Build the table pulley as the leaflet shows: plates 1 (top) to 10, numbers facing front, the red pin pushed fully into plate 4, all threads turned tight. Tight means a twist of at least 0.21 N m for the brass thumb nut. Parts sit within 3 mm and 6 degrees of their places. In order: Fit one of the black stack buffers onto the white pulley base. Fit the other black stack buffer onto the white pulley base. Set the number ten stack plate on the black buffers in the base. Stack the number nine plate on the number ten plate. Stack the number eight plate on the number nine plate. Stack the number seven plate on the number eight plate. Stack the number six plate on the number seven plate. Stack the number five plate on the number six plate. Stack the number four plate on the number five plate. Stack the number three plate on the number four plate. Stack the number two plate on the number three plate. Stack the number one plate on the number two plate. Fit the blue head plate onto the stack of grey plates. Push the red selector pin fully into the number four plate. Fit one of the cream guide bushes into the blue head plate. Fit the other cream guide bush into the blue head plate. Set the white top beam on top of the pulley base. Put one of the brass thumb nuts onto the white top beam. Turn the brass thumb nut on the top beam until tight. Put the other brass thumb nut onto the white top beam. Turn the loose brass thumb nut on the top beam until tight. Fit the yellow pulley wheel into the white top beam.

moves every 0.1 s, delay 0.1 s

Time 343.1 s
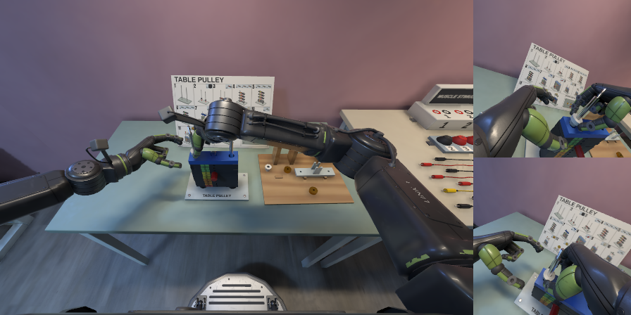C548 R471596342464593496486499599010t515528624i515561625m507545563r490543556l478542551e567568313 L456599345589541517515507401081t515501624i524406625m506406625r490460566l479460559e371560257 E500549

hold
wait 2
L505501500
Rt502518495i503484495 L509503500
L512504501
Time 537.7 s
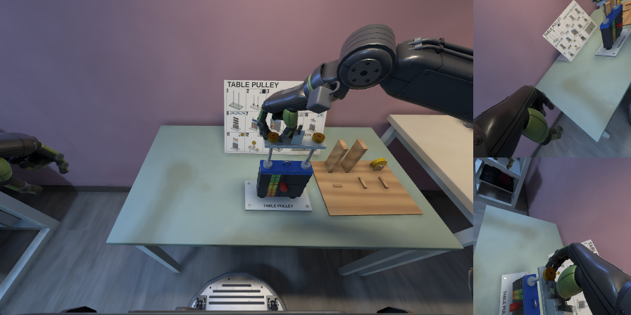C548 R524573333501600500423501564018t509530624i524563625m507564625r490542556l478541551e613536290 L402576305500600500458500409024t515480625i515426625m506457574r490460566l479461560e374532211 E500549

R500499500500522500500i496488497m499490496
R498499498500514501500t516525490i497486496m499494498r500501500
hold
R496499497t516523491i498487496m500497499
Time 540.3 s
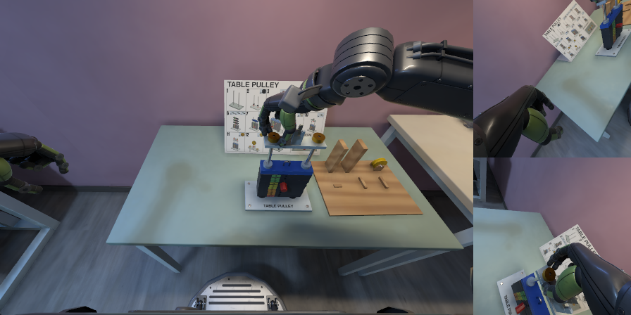C548 R524573333500600500444500583025t515526624i524566625m507566625r490540566l478539560e612533290 L402576305500600500458500409024t515480625i515426625m506457574r490460566l479461560e374532211 E500549

Rt500499500
Rt501510497i499495498m499495497r500500499l501500499
Rt502521493i498489496m499489495r500500497l501500497
Rt503529489i498485495m499486494
R501499500500502500500m499488495r500500497l501500497
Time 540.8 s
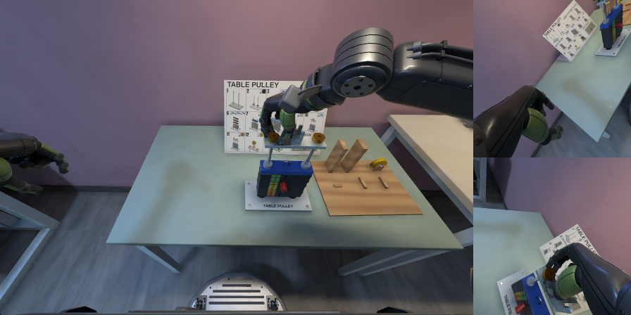C548 R524573333500600500444500583019t515528624i524564625m506561624r490540564l479539558e612533290 L402576305500600500458500409024t515480625i515426625m506457574r490460566l479461560e374532211 E500549

R500499500500510500500t504528489i498485495r500500497l501500497
R500499500500518500500m500488495e492488504
R500499500500522500500r500500497l500500498
R501499501500522500500r500500497l500500498
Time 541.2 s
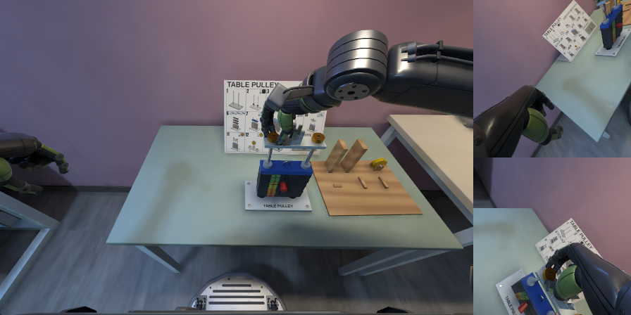C548 R524573333500600500463500593018t511529624i525562625m507562625r490540561l479539555e609530292 L402576305500600500458500409024t515480625i515426625m506457574r490460566l479461560e374532211 E500549

R501499501500514500500t508527491i497488496l500500498
Rt511526491m499488495r500501498l500501498
Rt512525492i497490497r500501498
Rt513523492i498491497m499489495
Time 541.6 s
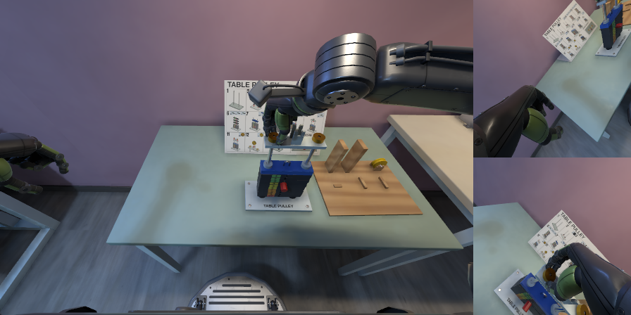C548 R524573333501600500475500597018t509529624i524561625m507562625r490540558l479540552e607528293 L402576305500600500458500409024t515480625i515426625m506457574r490460566l479461560e374532211 E500549

R501499500500502500500t513522493i498492497m499490496r500501499l500501499
R501499500499510500500t513521493
R501500500499518500500t513520494m498491496r499501499l500501499
R500500500500522500500t513521494m498490496r499501499l500501499
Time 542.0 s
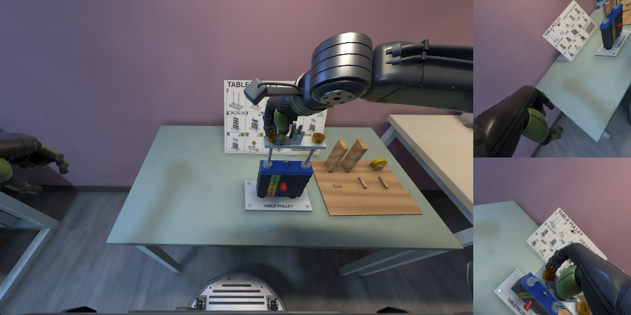C548 R524573333501600499488501599018t509529623i524562625m507562625r490541557l478541551e604527295 L402576305500600500458500409024t515480625i515426625m506457574r490460566l479461560e374532211 E500549

R500499500500521500500t514522493i497490497r499501499
R500499500500514500500t516523493i497489497r500502499e487490505
Ri497488496m500495498
R497499500
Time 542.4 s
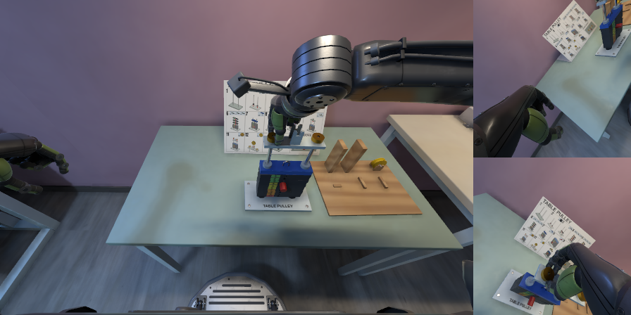C548 R525573333501600500508500600015t510530623i524563625m505557623r490542556l478542551e600524297 L401576305500600500458500409024t515480625i515426625m506457574r490460566l479461560e374532211 E500549

Rt516520493m500497499
Rt511515495i499490497m500498499
Rt504505499i500497499m500499500
Rt500499500i500501500m500501500
Rt500497500i500504500m500503500
Rt502496500i500506500m500505500
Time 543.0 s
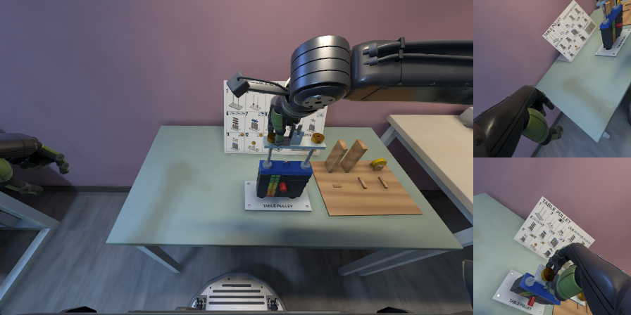C548 R525573333501600500508500600019t507528623i524565625m505559624r490543556l478542550e599523297 L401576305500600500458500409024t515480625i515426625m506457574r490460566l479461560e374532211 E500549

Rt506491501i500510500m500515501r500498504l500499503
Rt508491501i500507500m501516501
Rt506494501r500498507l501498506
Rt502499500m501503500r500500504l501499503
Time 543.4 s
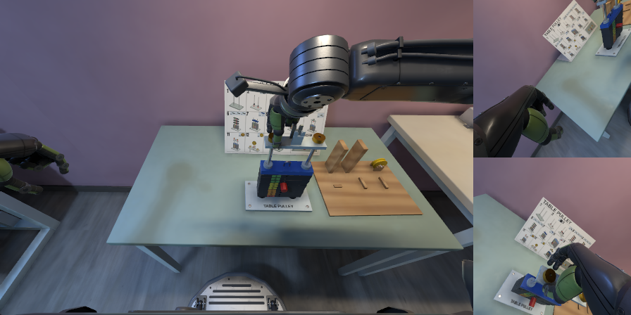C548 R524573333501600500508500600041t515518624i524573625m506575625r490541560l478540554e599523297 L402577305501600500458500409024t515480625i515426625m506457574r490460566l479461560e374532211 E500549

Rt500502500r500500503l500500502
R501500499500498500500r500500502l500500502
R501500499500491500500r500500502
R501499500500481500500m500499501r500500502
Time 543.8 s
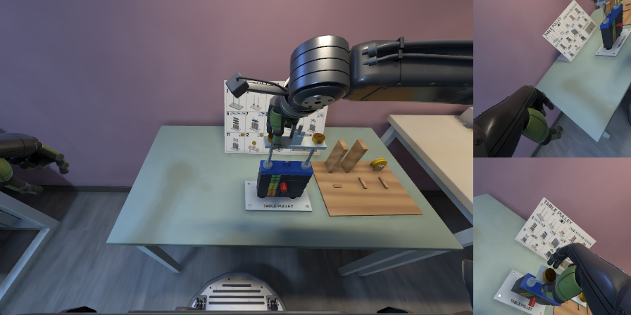C548 R524573333501600500502500600039t515520624i524574625m507574625r490541564l478540557e601524296 L402577305500600500458500409024t515480625i515426625m506457574r490460566l479461560e374532211 E500549

R502499500500469500500r500500502l500500502
R502499500500459500500
R502500500500455500500r500499501
R501499500500455500500e518518489
